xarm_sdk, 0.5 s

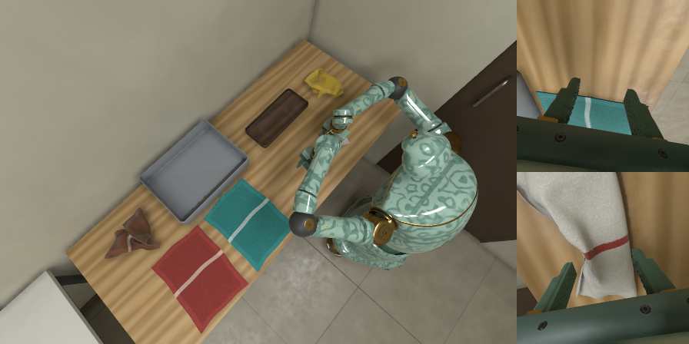R 536 0 66, 0 0 -100, 100 2 0, 72. L 509 235 142, 11 28 -95, -99 14 -7, 57. Base. Camera 377 616 1180, 25 -22 -94, -71 -70 -2
right.set_servo_cartesian([536.5, -0.4, 65.9, 179.8, 0.1, 91.1])
right.set_gripper_position(556)
left.set_servo_cartesian([509.5, 234.8, 142.3, -175.9, 17.1, -96.9])
left.set_gripper_position(439)
base.move(0.0, 0.0, 0.0)

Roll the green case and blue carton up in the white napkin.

right.set_servo_cartesian([486.7, -69.8, 73.3, 180.0, 0.1, 91.1])
right.set_gripper_position(326)
left.set_servo_cartesian([473.4, 150.0, 91.7, -178.6, 4.7, -91.1])
left.set_gripper_position(326)
base.move(-0.1, -0.1, 0.0)
